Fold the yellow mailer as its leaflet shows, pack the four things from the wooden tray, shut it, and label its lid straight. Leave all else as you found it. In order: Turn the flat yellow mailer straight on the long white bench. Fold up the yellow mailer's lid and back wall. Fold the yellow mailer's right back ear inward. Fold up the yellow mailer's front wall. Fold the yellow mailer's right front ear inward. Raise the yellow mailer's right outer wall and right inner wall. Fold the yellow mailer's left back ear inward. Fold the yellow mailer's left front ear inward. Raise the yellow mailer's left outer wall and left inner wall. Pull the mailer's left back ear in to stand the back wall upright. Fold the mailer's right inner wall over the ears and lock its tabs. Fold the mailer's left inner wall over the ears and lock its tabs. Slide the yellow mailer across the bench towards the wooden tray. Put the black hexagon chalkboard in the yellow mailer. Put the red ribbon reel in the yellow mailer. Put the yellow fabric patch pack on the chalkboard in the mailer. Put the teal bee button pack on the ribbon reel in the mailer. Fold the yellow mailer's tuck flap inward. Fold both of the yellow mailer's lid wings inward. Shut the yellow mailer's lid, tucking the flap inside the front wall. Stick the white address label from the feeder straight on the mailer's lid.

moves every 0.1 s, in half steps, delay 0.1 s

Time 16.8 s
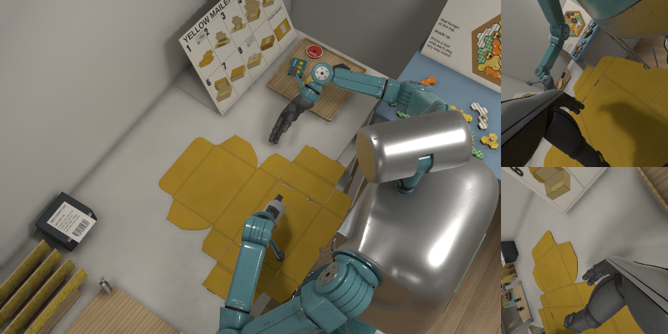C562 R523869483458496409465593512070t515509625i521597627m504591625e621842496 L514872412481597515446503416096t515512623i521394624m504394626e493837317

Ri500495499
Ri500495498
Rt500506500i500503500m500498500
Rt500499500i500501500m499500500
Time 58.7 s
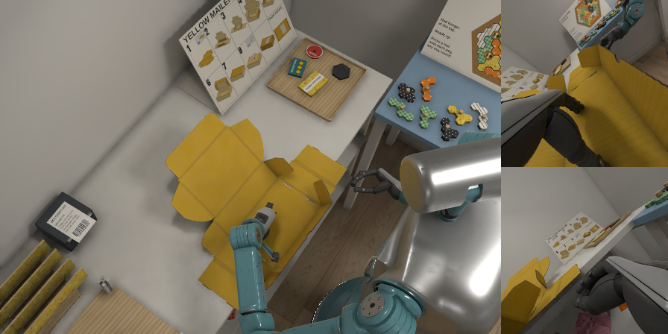C562 R583892450405514472472499596007t515536625i521558626m504558625e690847434 L512886410499600503460503408096t515511622i521394624m504394625e511840318

R447436477523440457500t500494500i500506500m500506500
R432454470523440457500t500498500i500501500m500501500
R426468471521444461500t500493500i500506500m500507500e443542539
R429476476518452465500t500498500i500501500m500501500e424548556 Lt499495501
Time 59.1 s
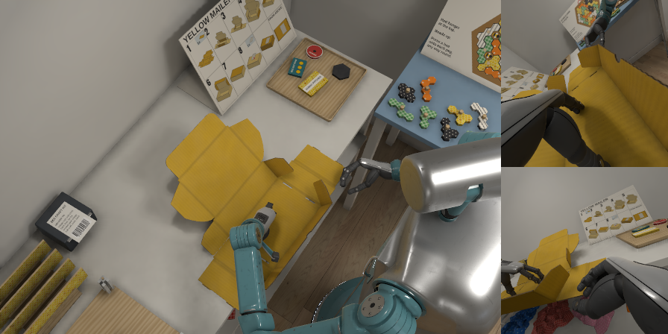C562 R571880442437549440431500572018t515530625i521563626m504563625e689845445 L512886410499600503461503408096t515511622i521394624m504393625e511840318

R444484482512476478500t500494500i500506500m500506500e435544525
R460490485507500493500t500499500i500502500m500501500e460542475
R465496480509514508500t500493500i500507500m500507500e475542423
R460500473515522521500t500499500i500501500m500501500e478542389
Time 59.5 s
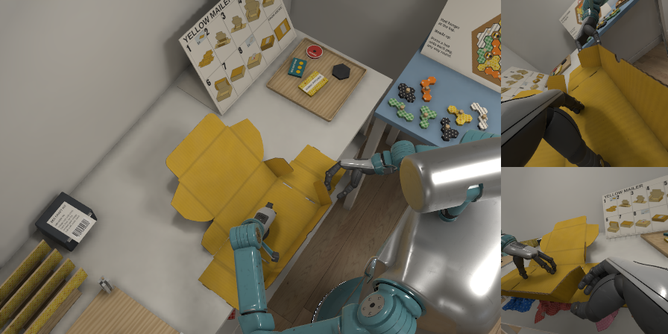C562 R562878438445558440426500568028t515526625i521568626m504568625e679854442 L512886410499600503461503408096t515511622i521394624m504394625e511840318

R459506467520526528500t500494500i500506500m500506500e479532371
R459510465520522528500t500499500i500502500m500501500e474522376
R457510468505508505500t500493500i500508500m500507500e458522426
R454506472489494484500t502500500i500501500m501500500e445528491
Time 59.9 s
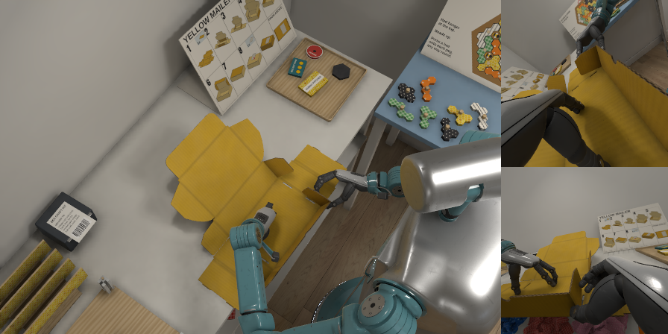C562 R554879432429554455438481576037t514521625i521573626m504572625e675858422 L512886410499600503461503408096t515511622i521394624m504394625e511840318

R466502476487488482500m500499500e458522523
R484502477493488491500i500499500e480510523
R493502481496490497500t502509499i500495499
R496502487498492498500t502523494i499485496m500494498
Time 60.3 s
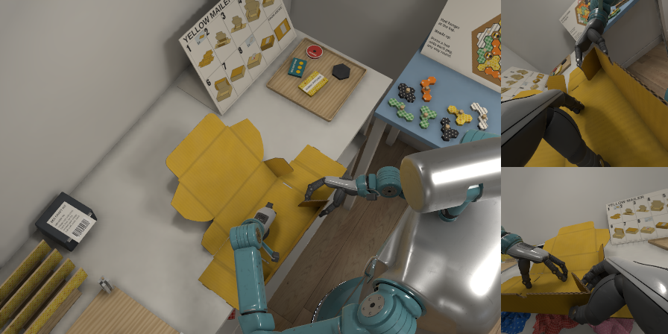C562 R549880427438558447431492572038t515520625i521574626m504572625e667862423 L512886410500600503461503408096t515511622i521394624m504393625e511840318

R497502493t503535488i499476493m500489496
R498500500500500500500t502526491i500484495m500492497
R500498512500504502500t501498501i500504501m500502501
R504496523502510502500t500486504i501510503m500505503 Lt499496501
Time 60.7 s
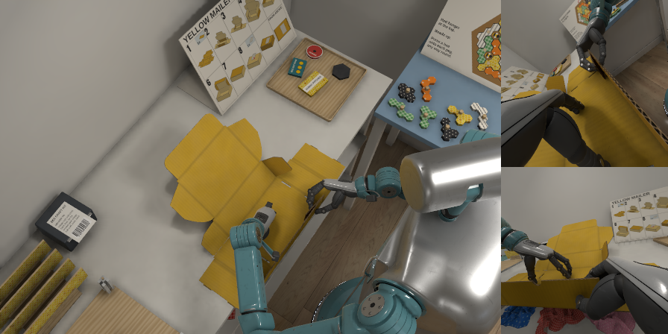C562 R549880425440558445429493570008t515539621i521559622m504564623e667863424 L512885411499600503461503408096t516510623i521394624m503393625e511840318

R516496535499516504500t500486504i500510503m500506503
R531496544497520508500t500494502i500504502m500501501
R561492557489526518500t500499500i500501500m500501500 Lm502502500
R589490564481532529500t500503500i500499500m500498500
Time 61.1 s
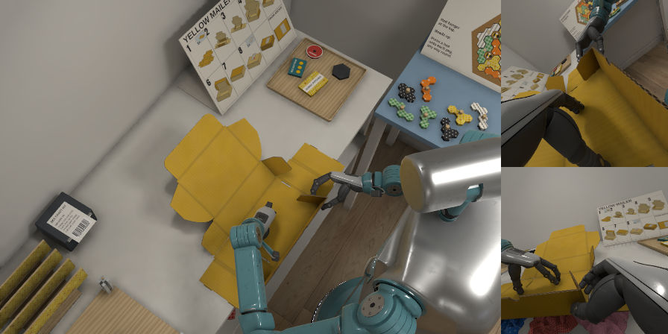C562 R556878435428551453441491580028t515525624i521569625m504569625e675858420 L512885411499600503461502408096t516510623i521394624m503393625e511840318

R603502564476536532500t500501500i500498500
R604520556476536534500t500502500i500499500m500498500 Lm503502501
R597552537476538536500t500505500i500496500m500495500
R586580519476538536500i500496500
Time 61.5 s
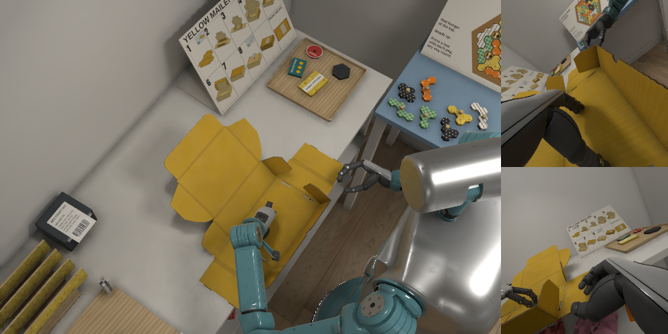C562 R577881447408524468466494594023t515528624i521567625m504566625e692845422 L512886411499600503461502408096t516511623i521394624m503393625e511840318

R559596510476534532500t500504500m500495500 Lt498496501m503503502
R528594513481528527500t500504500i500496500m500495500
R509562510489518516500t500504500i500496500m500495500
R500524502495506505500t500504500i500496500m500495500
